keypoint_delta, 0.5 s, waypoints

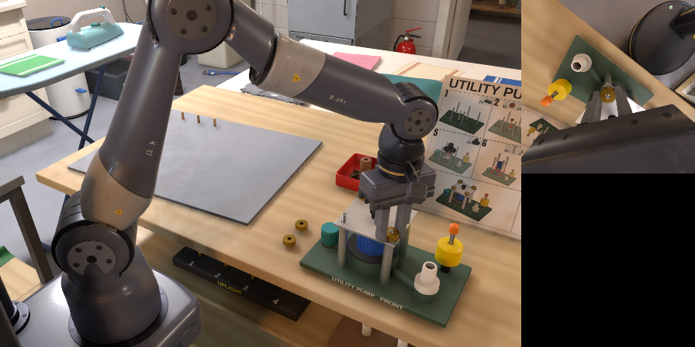R 200 521 637, 0 100 0, -95 0 -32, 26. Base. Camera 651, -2 53 85, 100 4 0

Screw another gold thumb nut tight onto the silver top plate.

R499493500514500503487500494 B500500500
